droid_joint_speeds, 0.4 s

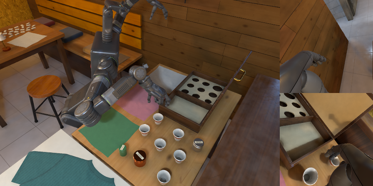R joints 114 105 -78 138 -100 87 -132, 331 -412 163, 0 0 -100, 96 -29 0, 81, tips 15 -1 124, 24 95 125, 6 95 125, -10 40 66, -21 39 59. L joints 148 67 -92 108 98 -98 41, 418 319 351, 0 0 -100, -100 0 0, 96, tips 15 12 123, 21 -106 124, 4 -106 125, -13 -107 122, -28 -104 102. Torso joints 187. Base. Camera 210 -1150 899, 2 75 -67, 100 -5 -2

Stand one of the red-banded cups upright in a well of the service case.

[-0.08, 0.09, -0.11, 0.03, -0.11, -0.16, -0.03, 0.16, 0.000, 0.000, 0.000, 0.000, 0.000, 0.000, 0.000, 0.000, 0.000, 0.000, 0.000, 0.000, 0.000, 0.000, 0.000, 0.00, 0.00, 0.00, 0.00, 0.00, 0.00, 0.00, 0.00, 0.000, 0.000, 0.000, 0.000, 0.000, 0.000, 0.000, 0.000, 0.000, 0.000, 0.000, 0.000, 0.000, 0.000, 0.000, 0.000, 0.000, 0.000, 0.000]
